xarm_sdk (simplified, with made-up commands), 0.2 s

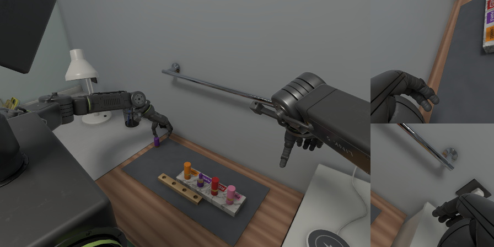R 541 -173 1133, 0 0 -100, 100 0 0, 81, tips 13 -10 103, 18 89 104, 3 90 105, -11 90 102, -24 88 86. L 583 382 886, 0 0 -100, -78 62 0, 39, tips 12 -14 105, 20 -65 105, 5 -65 105, -9 -33 56, -18 -33 50. Base. Camera 79 -296 1478, 58 61 -54, 72 -70 -1
right.set_servo_cartesian([541.3, -173.3, 1133.3, -179.9, 0.0, 89.9])
right.set_gripper_position(850)
right.move_thumb(12.5, -10.4, 103.3)
right.move_index(17.7, 89.0, 104.3)
right.move_middle(3.3, 89.6, 105.3)
right.move_ring(-10.5, 89.9, 102.2)
right.move_little(-23.7, 87.8, 85.8)
left.set_servo_cartesian([582.6, 382.4, 885.9, -179.9, 0.0, -128.4])
left.set_gripper_position(410)
left.move_thumb(12.5, -13.5, 104.5)
left.move_index(20.2, -65.4, 105.5)
left.move_middle(4.7, -64.7, 105.3)
left.move_ring(-8.6, -33.5, 55.7)
left.move_little(-17.7, -32.9, 49.8)
base.move(0.0, 0.0, 0.0)

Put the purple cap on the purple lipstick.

right.set_servo_cartesian([541.3, -173.1, 1133.3, -179.8, 0.0, 89.9])
left.set_servo_cartesian([587.2, 431.1, 870.8, -179.9, -0.1, -125.4])
left.set_gripper_position(414)
left.move_thumb(12.5, -13.6, 104.5)
left.move_index(20.1, -64.7, 105.6)
left.move_middle(4.7, -64.5, 105.2)
left.move_ring(-8.6, -33.4, 55.7)
left.move_little(-17.4, -32.9, 49.8)
